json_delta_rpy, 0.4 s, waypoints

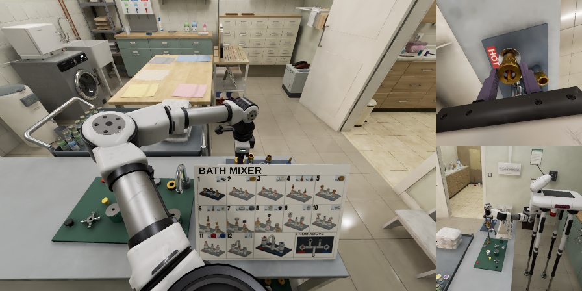R 721 -85 972, 0 0 -100, 100 -4 0, 39. Base. Camera 254 0 1462, 75 0 -66, 0 -100 0

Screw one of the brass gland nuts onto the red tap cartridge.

{"arm": {"position": {"x": 0.1, "y": 1.0, "z": -1.6}, "rotation": {"roll": 0.0, "pitch": -0.1, "yaw": 0.0}, "grip": 0.28}, "base": {"forward": 0.1, "left": 0.0, "turn_left": 0.0}}
